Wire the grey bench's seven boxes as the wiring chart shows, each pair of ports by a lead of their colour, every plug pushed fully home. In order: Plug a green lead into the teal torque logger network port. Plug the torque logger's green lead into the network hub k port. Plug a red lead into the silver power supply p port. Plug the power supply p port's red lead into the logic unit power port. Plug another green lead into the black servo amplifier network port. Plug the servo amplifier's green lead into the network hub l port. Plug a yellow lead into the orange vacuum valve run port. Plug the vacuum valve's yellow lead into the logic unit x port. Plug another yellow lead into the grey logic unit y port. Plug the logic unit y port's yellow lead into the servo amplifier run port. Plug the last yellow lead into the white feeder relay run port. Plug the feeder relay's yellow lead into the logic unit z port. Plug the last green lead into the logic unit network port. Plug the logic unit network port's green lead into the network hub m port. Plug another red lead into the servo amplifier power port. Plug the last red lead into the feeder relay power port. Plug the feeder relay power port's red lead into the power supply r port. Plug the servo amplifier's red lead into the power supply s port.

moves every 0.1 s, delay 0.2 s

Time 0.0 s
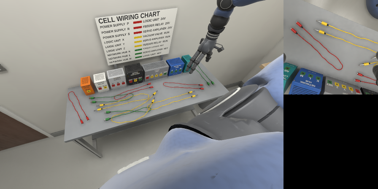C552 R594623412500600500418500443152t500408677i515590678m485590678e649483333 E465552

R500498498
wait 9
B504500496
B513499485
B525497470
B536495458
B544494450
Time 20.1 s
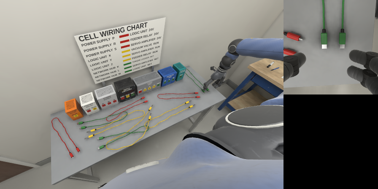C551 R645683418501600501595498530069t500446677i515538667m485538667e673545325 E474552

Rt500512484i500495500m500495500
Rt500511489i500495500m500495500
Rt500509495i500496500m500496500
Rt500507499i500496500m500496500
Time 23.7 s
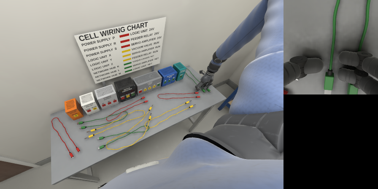C551 R634703431500600500591501542022t500477658i515521660m485521660e621518377 E474552

R501499494
R500500497
hold
hold
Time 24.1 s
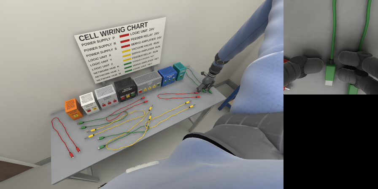C551 R636703427500600500591500542022t500477658i515521660m485522660e623517376 E474552

Rt500505500i500495500m500495500
hold
Rt500505500
Rt500503500i500496500m500495500
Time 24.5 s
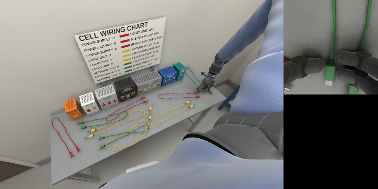C551 R636703427500600500591500542018t500479658i515519660m485519660e623517376 E474552

Rt500503500i500496500
Rt500498500i500496500m500501500
Rt500497500i500496500
Ri500495500
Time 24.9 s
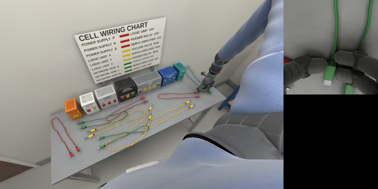C551 R636703427500600500591500542010t500483659i515515660m485516660e623517376 E474552

hold
Ri500496501
Ri500496500
Ri500495500
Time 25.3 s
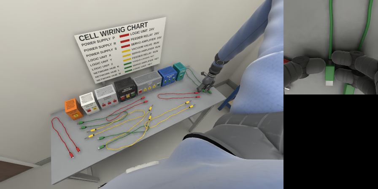C551 R636703427500600500591500542011t500480658i515510660m485517660e623517376 E474552

Rt500504499i500499499m500498500
Rt500509496i500496497m500494498
Rt500513494i500493495m500491496
R500495499t500513494i500491495m500491496
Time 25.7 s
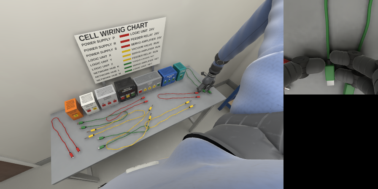C551 R636703427500600500591500542010t500481658i515508660m485517660e623517376 E474552

R500490499500502500500m500491496
R499483498500506500500t500509496i500492496m500492497
R499478498500510500500t500508497i500493497m500493498
R499475499500513500500t500508496m500493497
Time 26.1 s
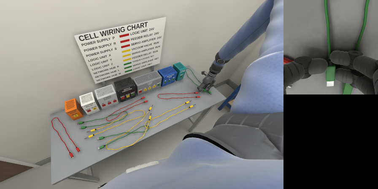C551 R636701427500600500592500539006t500484658i515508660m485516659e623515375 E474552

R500477499500513500500i500492496
R499487499500508500500t500509495i500491495m500492496
Rt500508496i500492496
hold
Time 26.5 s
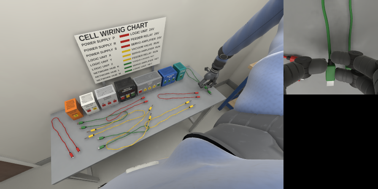C551 R636692427499600500597501522007t500484658i515509660m485516660e627508370 E474552

hold
hold
R492487500501509499500t500510495i500491495m500491496
R485478503501520499500t500513493i500488493m500489494
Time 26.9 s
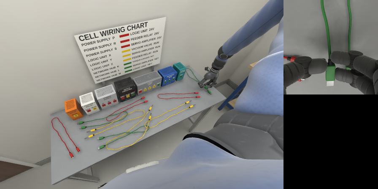C551 R636692427499600500598501521007t500483658i515509661m485516660e627508370 E474552

R482477504501530499500t500514492i500487493m500488494
R481482504501537498500t500516491i500485492m500486493
R482487505500540498500t500518489i500484490m500484492
R482492505500542498500m500484491
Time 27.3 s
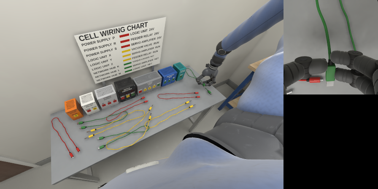C551 R630684429501600502599499486006t500484658i515508660m485516660e630504366 E474552

R484495504500542498500t500519488
R484496503500542498500i500483490
R484497503500542498500
R484497504500542498500
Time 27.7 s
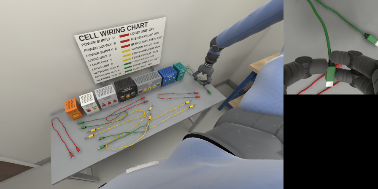C551 R622681431504600500570497429005t500485658i515508660m485516660e635506364 E474552

R485498503499542499500
R486498504499542499500
R486499503499542498500
R484499503499541499500
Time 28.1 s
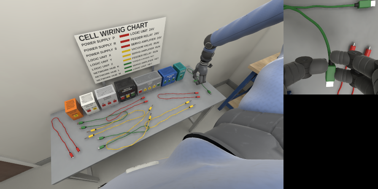C551 R616681434505600496512496401005t500485658i515508660m485516660e637513364 E474552

R483500504499542499500
R483501505499544499500
R482504505498544499500
R481507505498542500500
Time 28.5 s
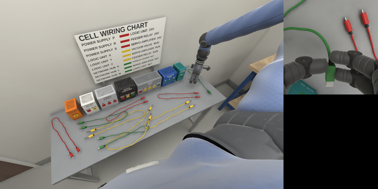C551 R609682436503600492449495414005t500485658i515508660m485516660e637520366 E474552

R481513509499532500500e483513516
R484517512499520501500e471505523
R487515511500509500500e469502523
R492510509501503500500e478504516
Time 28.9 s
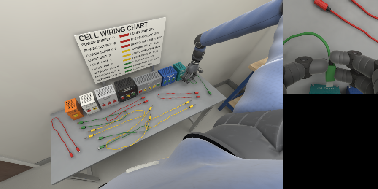C551 R600687440498599489411493454005t500485658i515508661m485516660e634525370 E474552

R498504504
hold
Rt500516491i500486491m500486493
Rt500513493i500488493m500488495
